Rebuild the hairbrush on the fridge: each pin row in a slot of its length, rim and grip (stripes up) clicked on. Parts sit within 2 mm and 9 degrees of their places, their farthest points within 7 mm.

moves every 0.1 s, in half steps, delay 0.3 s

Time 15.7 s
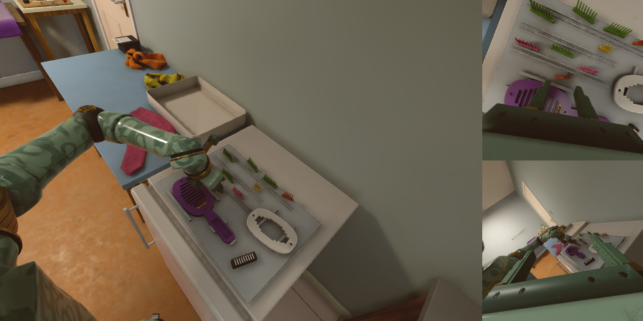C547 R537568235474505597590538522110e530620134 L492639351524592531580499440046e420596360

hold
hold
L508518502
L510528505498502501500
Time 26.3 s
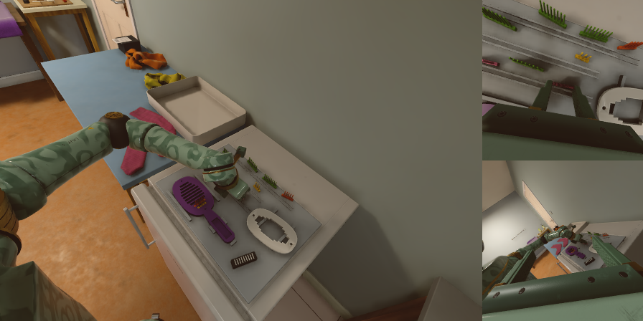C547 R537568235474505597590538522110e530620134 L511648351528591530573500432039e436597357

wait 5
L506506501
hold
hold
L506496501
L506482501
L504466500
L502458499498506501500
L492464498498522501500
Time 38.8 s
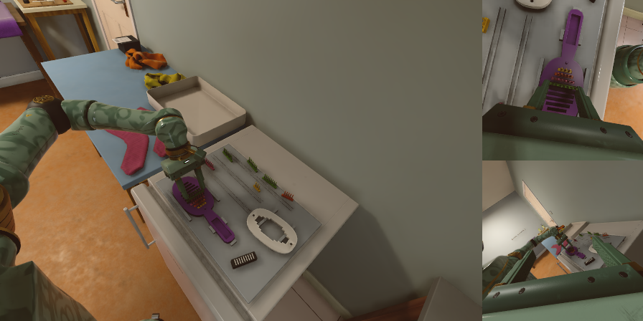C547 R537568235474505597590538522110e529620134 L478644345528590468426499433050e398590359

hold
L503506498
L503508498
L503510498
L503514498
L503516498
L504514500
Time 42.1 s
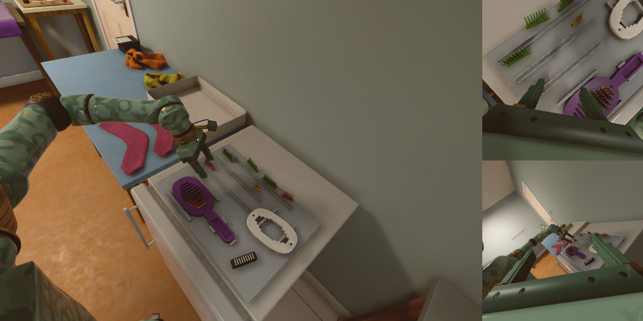C547 R537568235474505597590538522110e529620134 L487640370544590496491500400068e399588359

L530506549502450499500
L518504526500472500500
L511504510
L506506501500498500500
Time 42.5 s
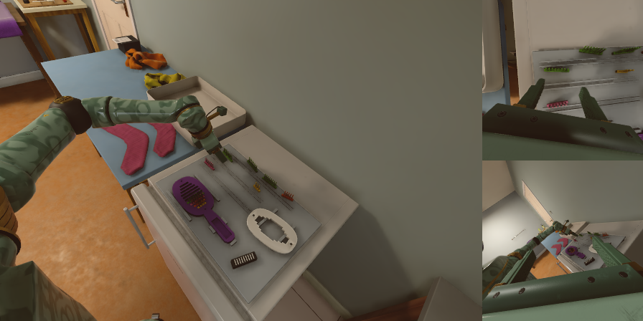C547 R537568235474505597590538522110e529620134 L496640388540589522548500412068e411591360

hold
hold
L508516502
L512526504501500502500
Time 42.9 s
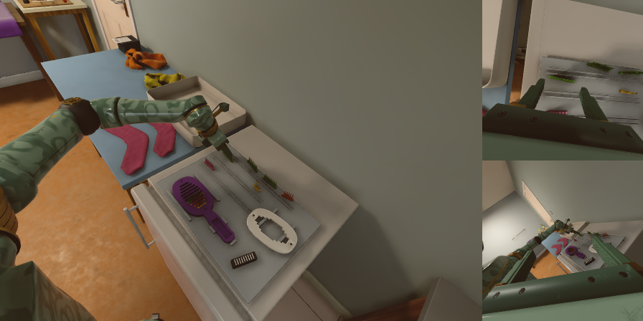C547 R537568235474505597590538522110e529620134 L498640391537589527559500419068e414591361

L515532505
L516534507
L515532505
L512526504
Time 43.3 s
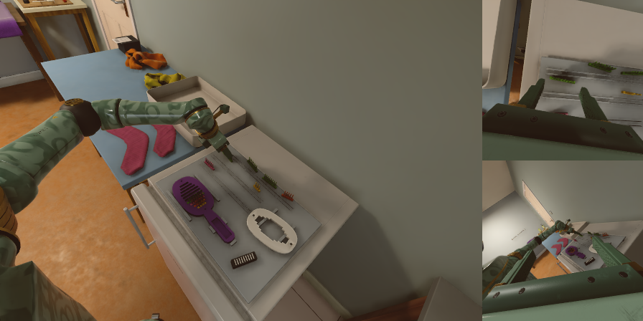C547 R537568235474505597590538522110e529620134 L498642392537589527559500419068e415592360

L508516502
L508510502
L507508500
hold
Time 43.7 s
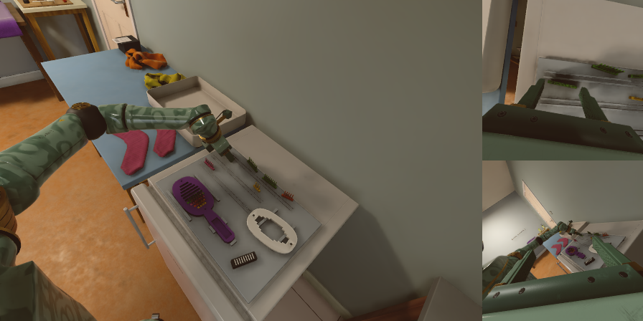C547 R537568235474505597590538522110e529620134 L500648393537589528559501419068e417594360

hold
L503504498498500501476
hold
hold
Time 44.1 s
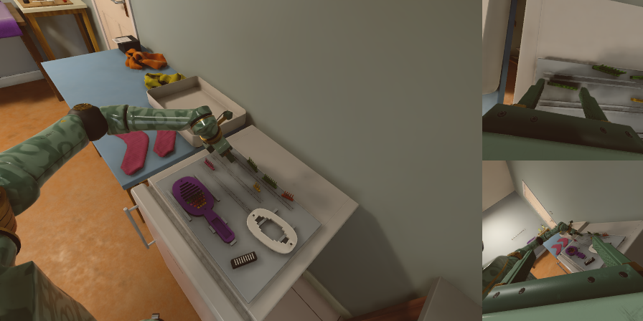C547 R537568235474505597590538522110e529620134 L501649393537589528559501419068e418595360

hold
hold
L504506500500500500492
hold
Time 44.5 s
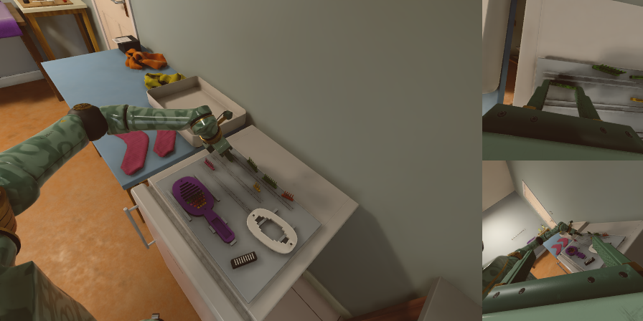C547 R537568235474505597590538522110e529620134 L501649393537589527559500419050e418595360

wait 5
L504496500
L504482500
L505466497
L503458493498504501500
L495464480498518501500
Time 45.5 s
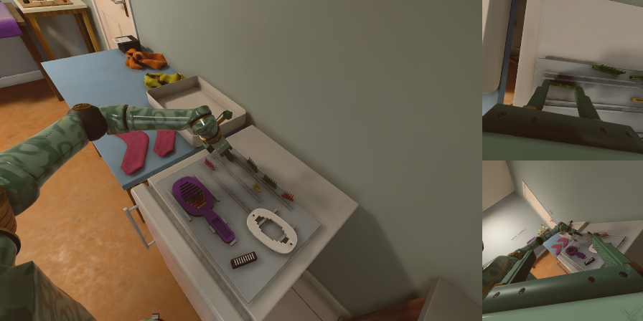C547 R537568235474505597590538522110e529620134 L501648393537589528559500419050e418594360

L484474463498536501500
L471490441498556501500
L461500421498574501500
L457504411497582499500
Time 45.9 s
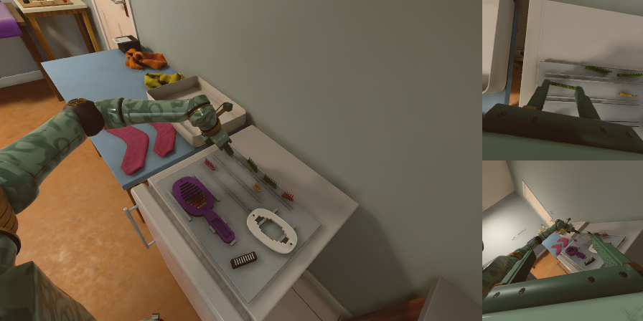C547 R537568235474505597590538522110e529620134 L500639391539589525554500416050e416591361

L458504408497582499500
L457504407497584499500
L455504408498584501500
L457506411497582502500
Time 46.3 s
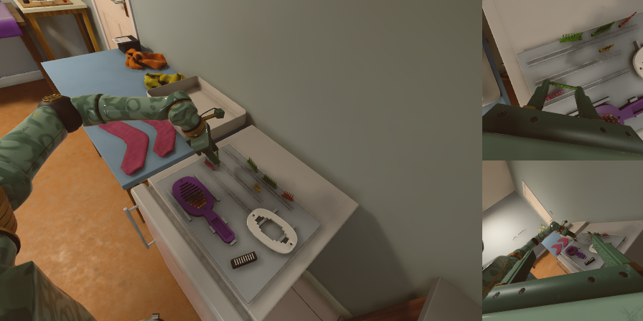C547 R537568235474505597590538522110e529620134 L491637376546589505508501400050e402589360

L462508415497578502500
L475516436497558502500
L487524456498538501500
L497530476498518501500
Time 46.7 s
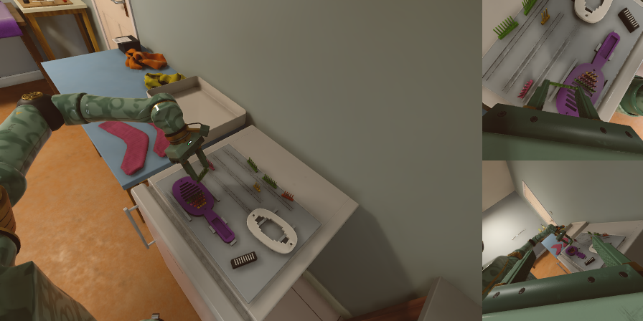C547 R537568235474505597590538522110e529620134 L480637357540589478450501413050e395587358

L503532489498506501500
L507528496
L508520498
hold
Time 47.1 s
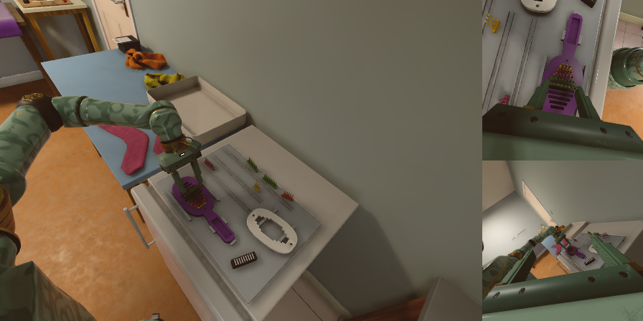C547 R537568235474505597590538522110e529620134 L476641347532589466426501432050e394588358

hold
L503504498
hold
hold
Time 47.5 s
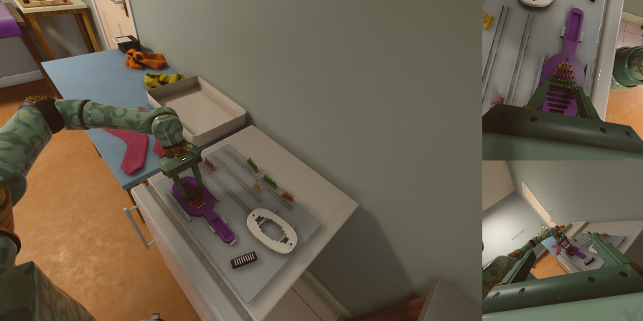C547 R537568235474505597590538522110e529620134 L476644347532589466426500433050e395589358

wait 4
L506502499
hold
hold
hold
L503506498
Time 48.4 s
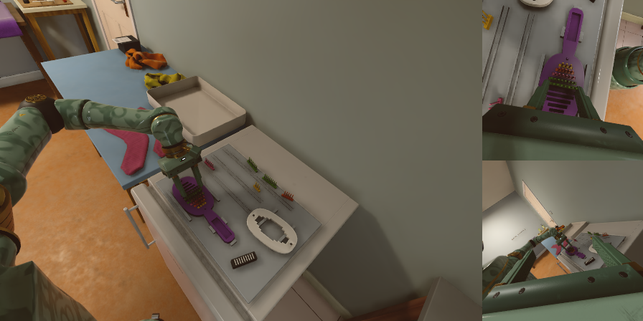C547 R537568235474505597590538522110e529620134 L476644347532589466426500432050e395589358

L503508498
L503510498
L504512500
L504514500
L505514497
L505514497
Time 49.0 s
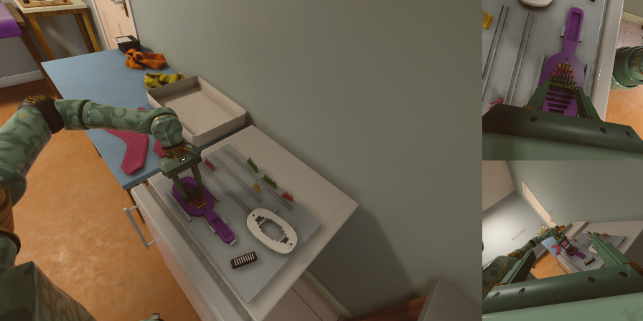C547 R537568235474505597590538522110e529620134 L476645347532589466426500432050e395589358

L504514500
L504510500
hold
hold
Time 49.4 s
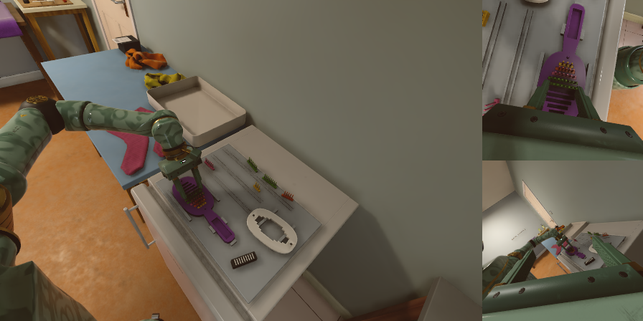C547 R537568235474505597590538522110e529620134 L476647347532589466426500432050e395590358

L505506497499502503510
L505506497499502503507
hold
hold
hold
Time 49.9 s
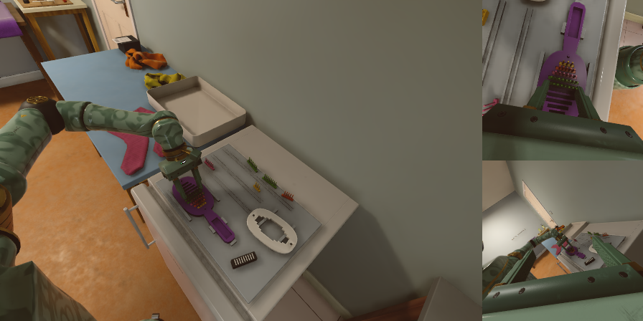C547 R537568235474505597590538522110e529620134 L476647347531589466426500433058e395590358

hold
hold
hold
hold
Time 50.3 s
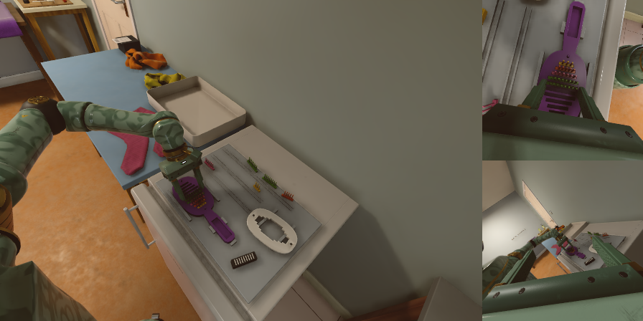C547 R537568235474505597590538522110e529620134 L476647347531589466426500433057e395590358

L501498502
L499488506
L496478509500500500500
L498474513500496500500
L518476522498482501500
L541484533498464501511
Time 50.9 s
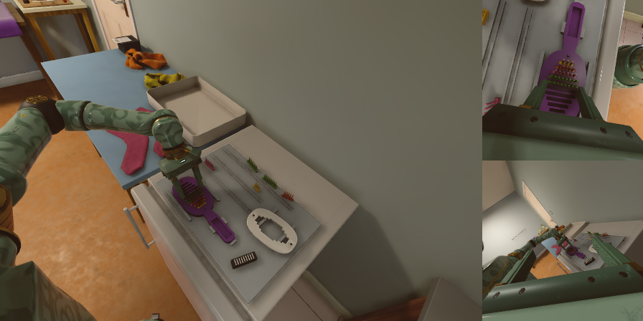C547 R537568235474505597590538522110e529620134 L475646348531589466426500433057e394589358

L570496549498444501500e486488497
L589502558500430500500e501492502
L599506562500422500500e514500503
L601506562500420500500
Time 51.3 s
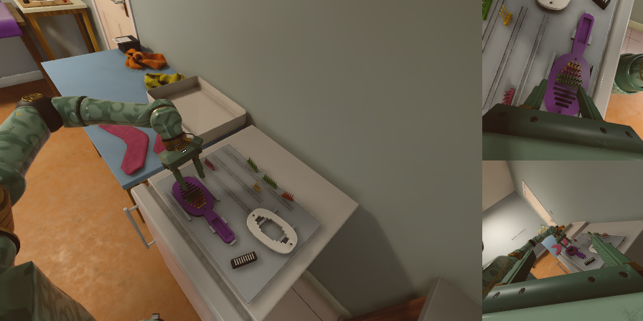C547 R537568235474505597590538522110e529620134 L478640353536589471436500423067e395588358

L601504562500420500500
L599506562500420500500
L595508559502424499500
L585508554503432501500
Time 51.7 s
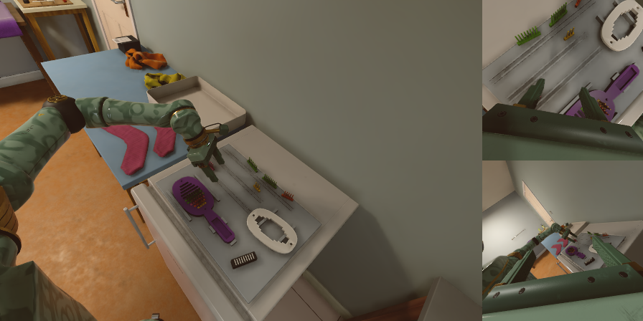C547 R537568235474505597590538522110e529620134 L497640366546588493487500401068e408590360

L560506536501452502500
L533504520500474500500
L515504509
hold
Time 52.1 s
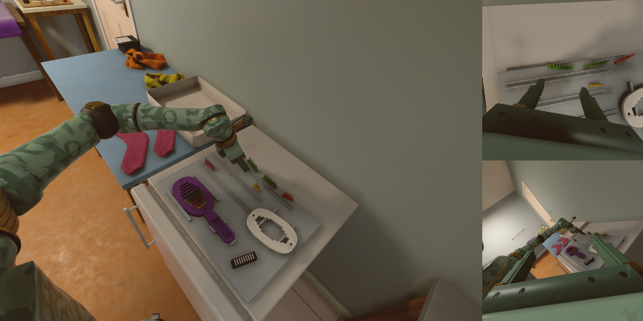C547 R537568235474505597590538522110e529620134 L517640378543588519541500409068e429592359

hold
L507506500500500500500
L507508500
L509516504500498500500
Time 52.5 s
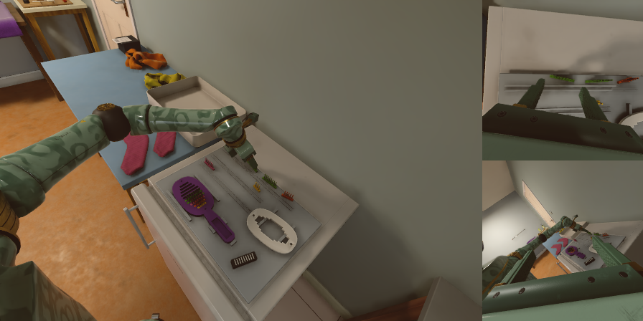C547 R537568235474505597590538522110e529620134 L520640381541588524551500414068e434592358

L513526506
L519532507501500502500
L519534507
L516532507
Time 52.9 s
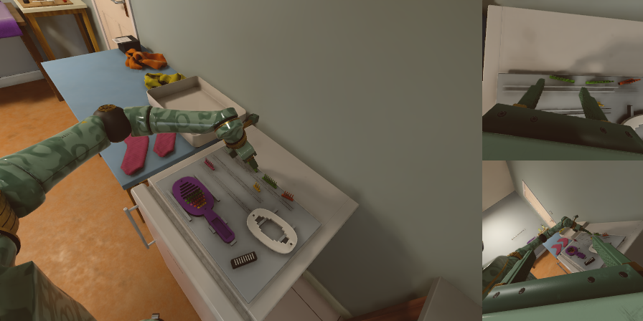C547 R537568235474505597590538522110e529620134 L521642381541588524552500415068e435593358

L513524506
L510516505
L508512502
L507508500
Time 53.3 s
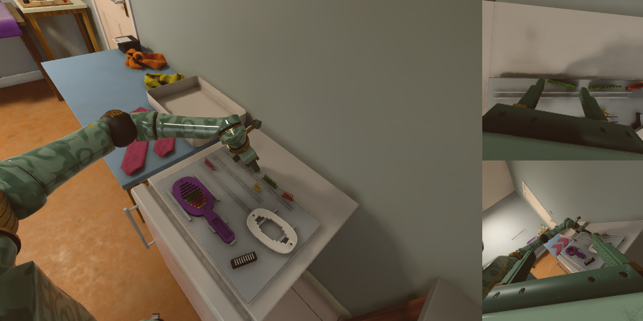C547 R537568235474505597590538522110e529620134 L524648383540588525552500414068e438596356

hold
L506506501500500500476
hold
hold
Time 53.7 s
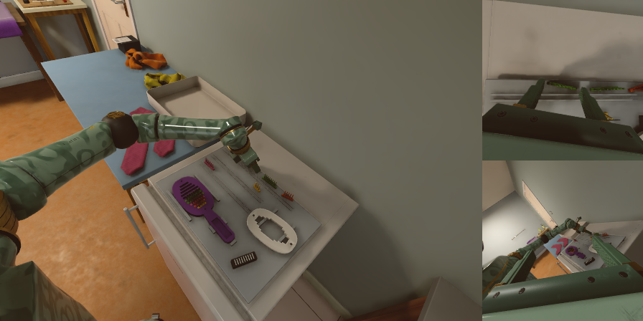C547 R537568235474505597590538522110e529620134 L524649383540588525552500414068e439596356

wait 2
L504504500498500501492
hold
L506506501
hold
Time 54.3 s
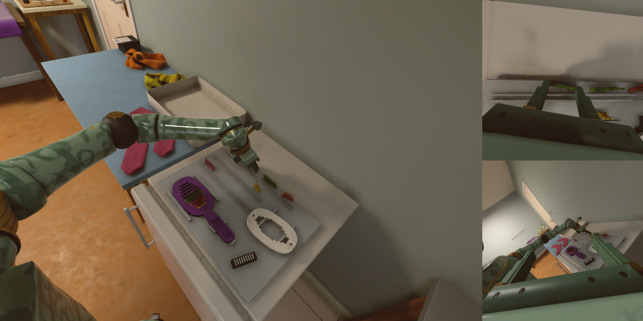C547 R537568235474505597590538522110e529620134 L524649383540588525552501414050e439596356

L507504500
L506494499
L504482500
L503468501
L498458497500506500500
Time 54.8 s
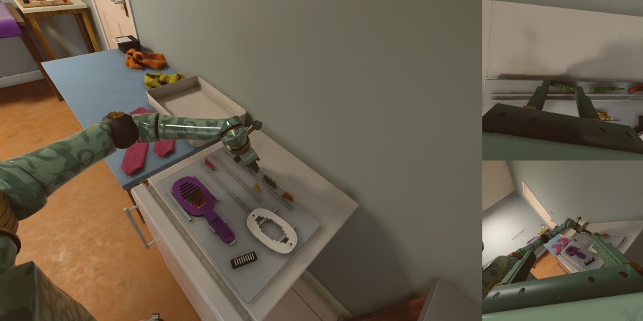C547 R537568235474505597590538522110e529620134 L525648383540588525552500415050e439596356

L475464478498526501500
L445474461498546501500
R508504498 L416490443498568501500
L398500429498584501500
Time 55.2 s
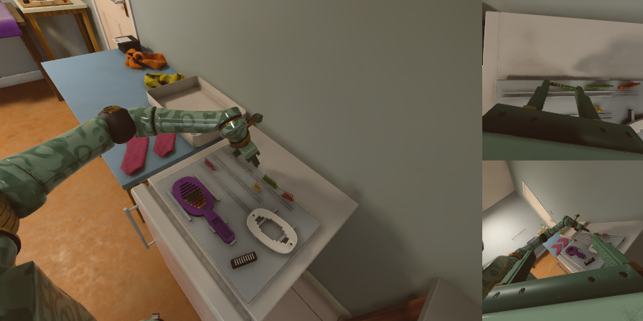C547 R537568235474505597590538522110e529620134 L523640382541588524548501412050e438593357

L391504421497592499500
L387504419496594500500
L390506420497592502500
L396508423498588501500
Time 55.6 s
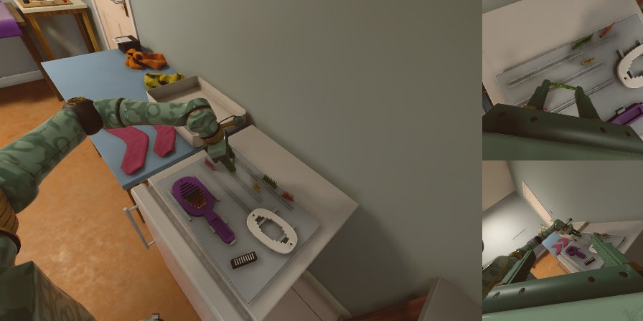C547 R537568235474505597590538522110e529620134 L503637370547588500498502400050e417591361

L421516436497570502500
L448524454497548502500
L477530474498526501500
L497532488
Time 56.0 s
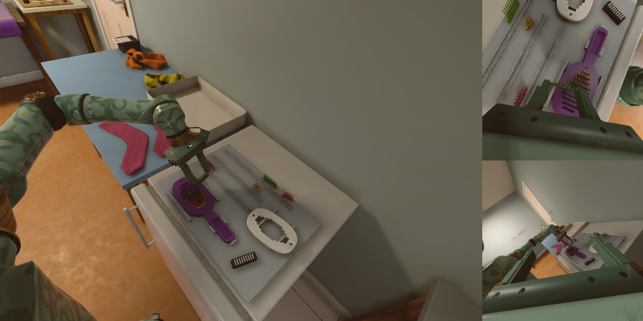C547 R537568235474505597590538522110e529620134 L479638354538588472439502421050e396587359

L506528494499502503500
L506520499
L506512499
hold
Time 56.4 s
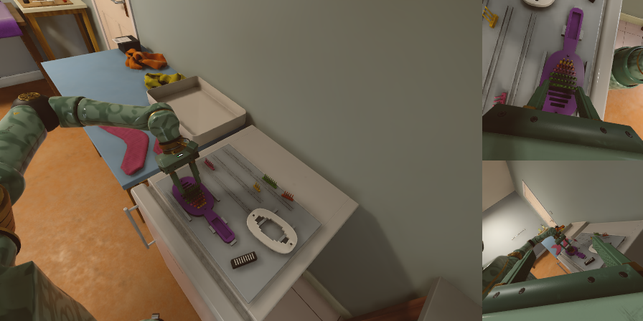C547 R537568235474505597590538522110e529620134 L474643349533588466427501432050e392588357

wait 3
L503504498
L503506498498502501500
L503510498
L503510498500502500500
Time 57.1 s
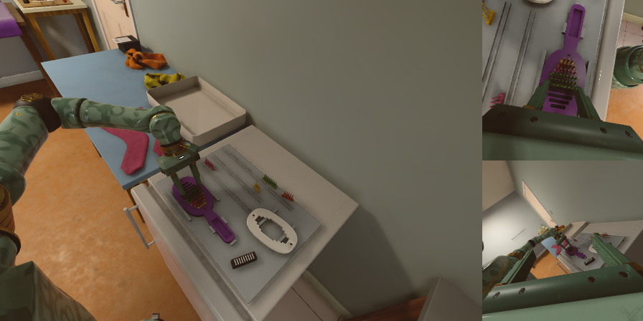C547 R537568235474505597590538522110e529620134 L474645349532588466427501432050e393588358

L503510498
L503512498
L503514498
L505514497
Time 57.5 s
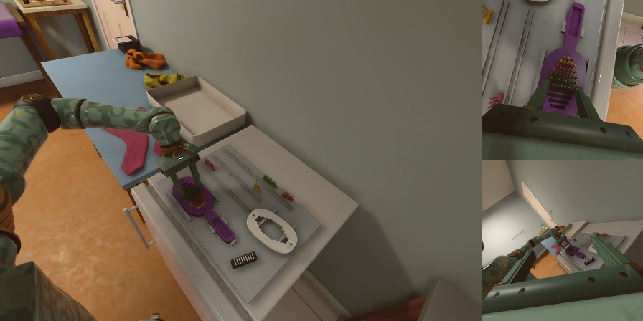C547 R537568235474505597590538522110e529620134 L474645349532588466426501433050e393588358

hold
hold
L504506500499502503510
L504506500499502503507
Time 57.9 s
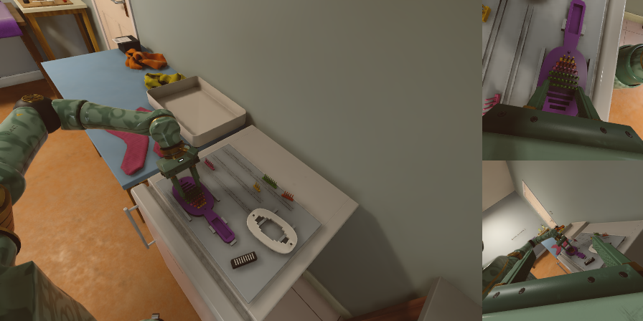C547 R537568235474505597590538522110e529620134 L474647349533588466426501433050e393589357

hold
hold
L505504497
hold
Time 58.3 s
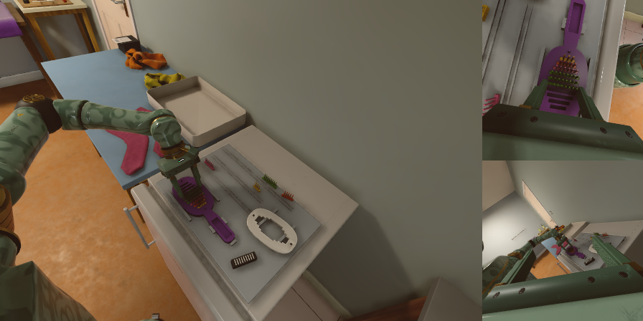C547 R537568235474505597590538522110e529620134 L474648349532588465426500433057e393589358

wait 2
L501496502
L498488504
L497478507
L500472512500496500500
L516476514498484501500
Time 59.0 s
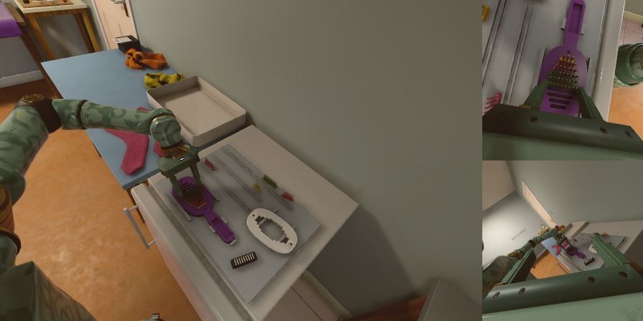C547 R537568235474505597590538522110e529620134 L473646349532588465426500433057e393589358

L541484513498470501511
L574496513498450501500
L599502517501432502500e507494503
L614506517501422502500e525500506
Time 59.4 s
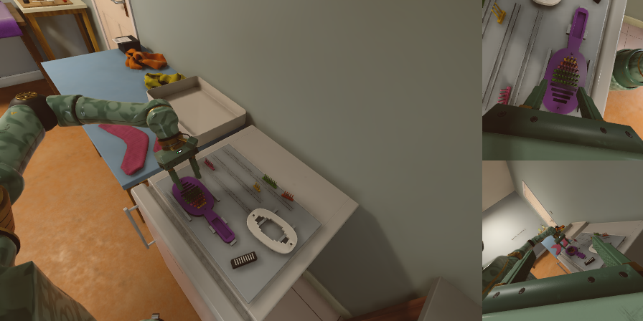C547 R537568235474505597590538522110e529620134 L474641352535588468432500427058e392587357

L618506517500418500500
L618506517500418500500
L617506520500418500500
L620506520500416500500
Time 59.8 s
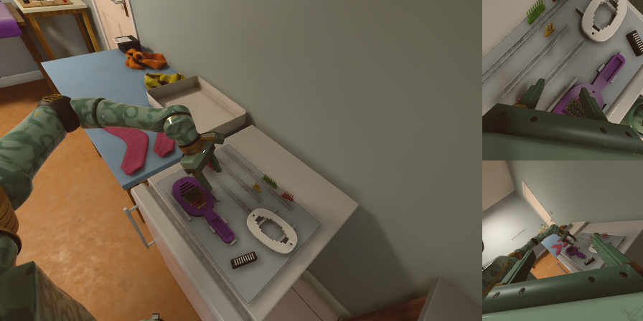C547 R537568235474505597590538522110e530620134 L495640355545588489476500403068e404589360

L619506518500416500500
L605506515501426502500
L590506513503436501500
L560506510502458499500
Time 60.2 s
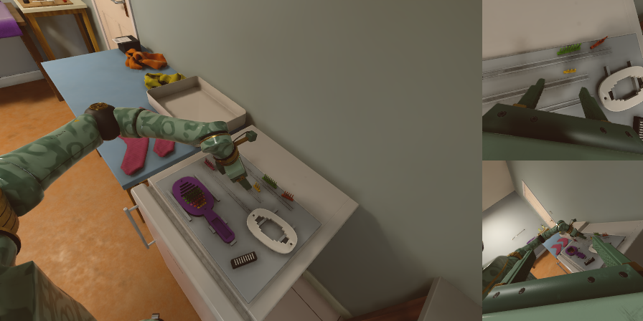C547 R537568235474505597590538522110e529620134 L520640359544589516536499407068e429593359

L535506507502478499500e485492509
L518506506
L511504503500498500500
hold
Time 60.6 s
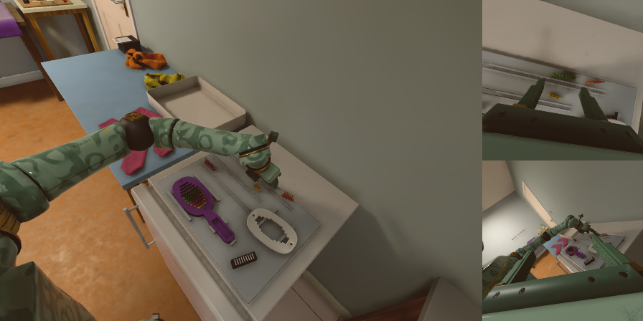C547 R538568235474505597590538522110e529620134 L535640362534588532570500428068e452593351

hold
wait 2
L507508503
L508508505
hold
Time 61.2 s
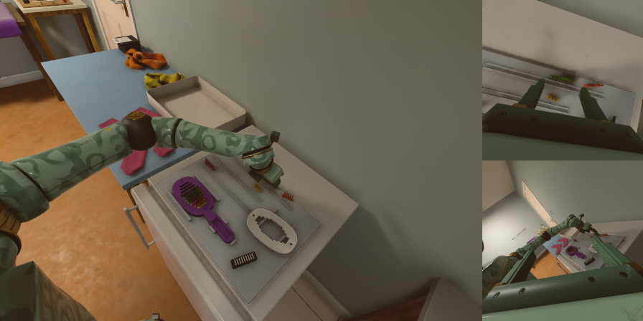C547 R537568235474505597590538522110e529620134 L536640362533588533571500430068e454592350

hold
hold
L510514505
L514524508
L518530510
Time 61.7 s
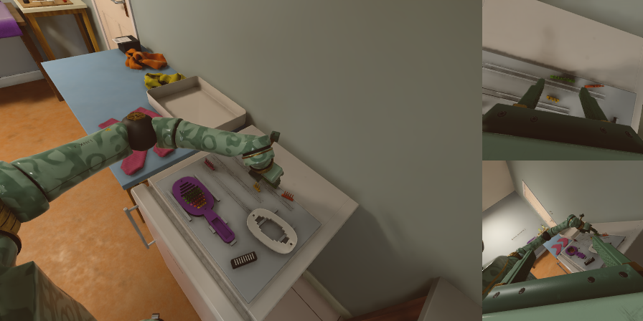C547 R537568235474505597590538522110e530620134 L536640362533588533571500430068e454592350

L519532512
L516530511
L512524509
L511516507
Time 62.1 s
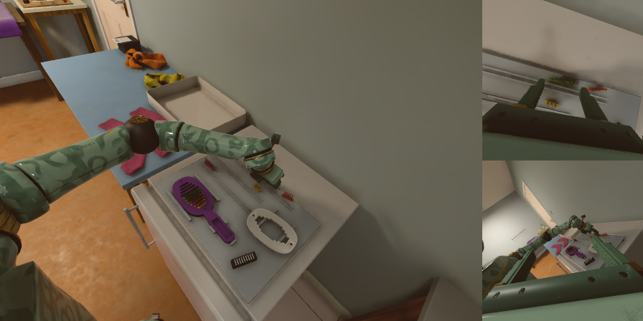C547 R537568235474505597590538522110e530620134 L538645364533588533571500430068e456593349

L509512504
hold
hold
L508506502498500501476
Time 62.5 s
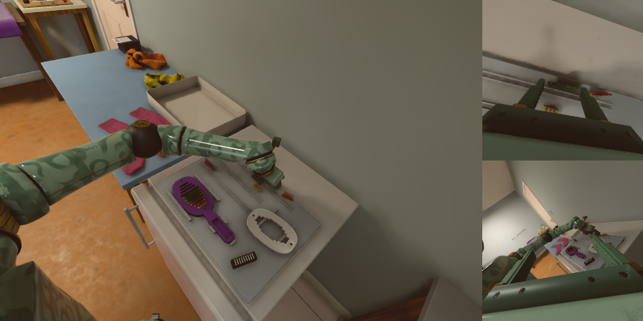C547 R537568235474505597590538522110e530620134 L539648365533588533571500430068e457596348

hold
hold
hold
hold
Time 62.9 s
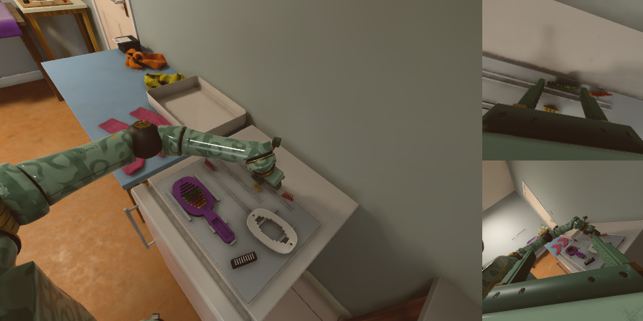C547 R537568235474505597590538522110e530620134 L539648365533589533571500430053e457596348

L506506501500500500492
hold
hold
hold
L508494502
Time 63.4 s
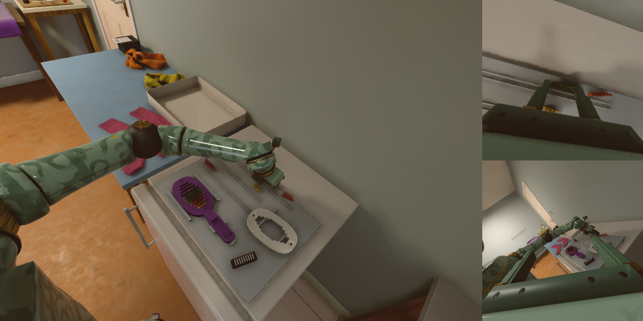C547 R537568235474505597590538522110e530620134 L539648365533588533571500430050e457596348

L508480502
L506466501
L500458500500504500500
L478464495498520501500
L450476491498540501500
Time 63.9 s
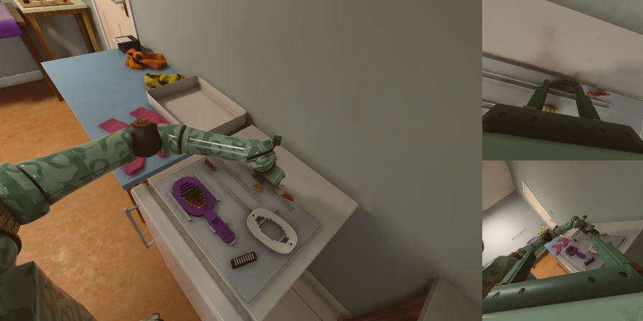C547 R537568235474505597590538522110e530620134 L539646365533588533571500430050e457595348

L416490486498562501500
L390500478498580501500
L376504473498590501500
L370504472498594501500
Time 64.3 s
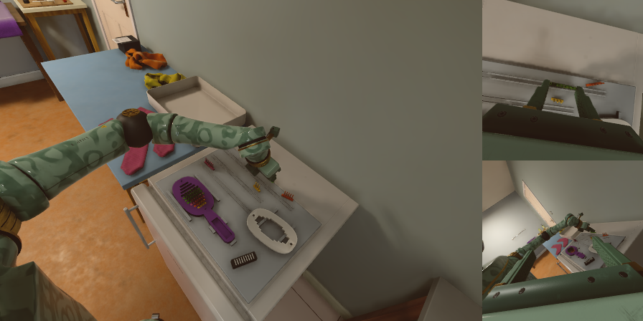C547 R538568235474505597590538522110e530620134 L533637364538588528560500420050e449591353

L372504471497594502500
L372504471497594502500
L377504472496592500500
L387508473496584500500
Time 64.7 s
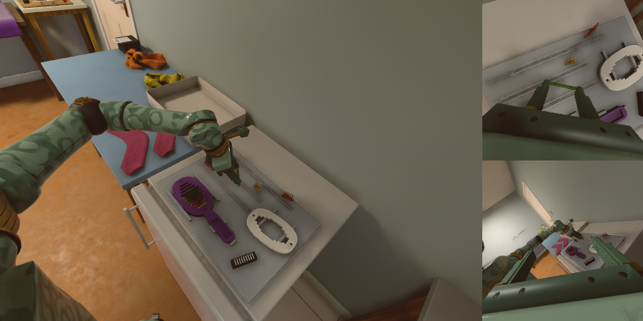C547 R537568235474505597590538522110e529620134 L506637359547588502502501400050e417590361

L417514476498564501500
L452522483498542501500
L479530489499522503500
L499532494
